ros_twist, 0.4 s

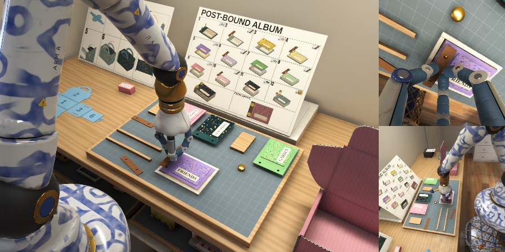R 438 4 72, 0 0 -100, -1 -100 0, 7, tips 0 -14 147, 7 7 145, -8 7 145. Base. Camera -47 -367 658, 65 43 -63, 55 -83 0

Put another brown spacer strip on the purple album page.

twist: {linear: {x: 0.000, y: 0.000, z: -0.025}, angular: {x: 0.00, y: 0.00, z: 0.00}}
gripper: {position: 0.000}
thumb: {thumb_x: 0.000, thumb_y: 0.000, thumb_z: 0.000}
index: {index_x: 0.000, index_y: 0.000, index_z: 0.000}
middle: {middle_x: 0.000, middle_y: 0.000, middle_z: 0.000}
cmd_vel: {linear: {x: 0.000, y: 0.000}, angular: {z: 0.000}}
